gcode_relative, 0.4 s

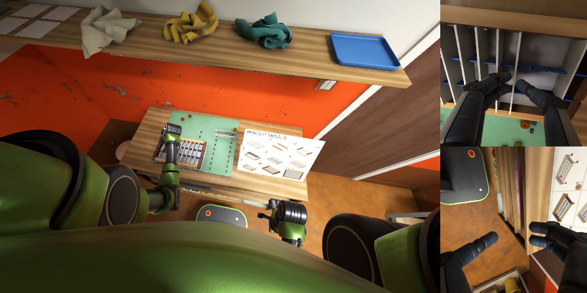R 186 -223 971, 38 0 -93, 93 -1 38, 45, tips 0 -32 130, 12 31 130, -12 30 130. L 473 386 881, 1 -7 -100, -1 100 -7, 7, tips 0 13 145, 12 -12 147, -12 -12 146. Base. Camera 94 12 1754, 45 8 -89, 18 -98 0

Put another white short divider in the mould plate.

T2 G91 G1 X17.9 Y-33.3 Z18.0 A0.5 B0.0 C-9.6 S7.7
